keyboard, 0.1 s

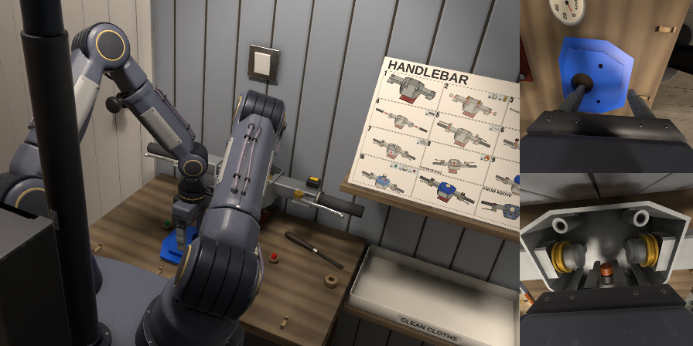R 17 716 1172, -3 100 -7, 92 0 -40, 20. L -106 784 1007, 0 100 0, -41 0 -91, 80. Base. Camera 850, 4 50 86, 100 -9 0

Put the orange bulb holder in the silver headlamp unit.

R> x20 L> f4
